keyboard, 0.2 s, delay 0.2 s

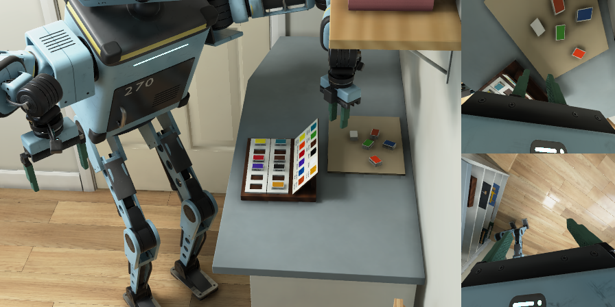R -431 1008 1255, 0 100 0, -81 0 -59, 110. L 235 1167 1641, -1 100 0, 57 1 -82, 34. Base. Camera 1286, -3 61 79, 100 5 0

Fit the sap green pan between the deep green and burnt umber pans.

L> d29 f25 w7 q7
